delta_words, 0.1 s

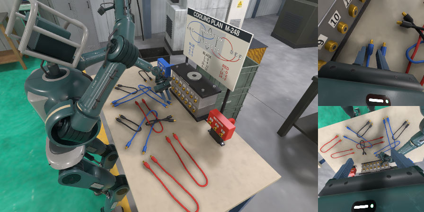R -150 322 806, 0 100 0, -43 0 90, 110. L 64 778 936, 38 82 -42, -74 -1 -68, 31. Base. Camera 808, 0 67 75, 100 -1 0

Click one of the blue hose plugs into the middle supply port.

R right 0 L right 7 down 13 near 7 tipaway 0 B500500500
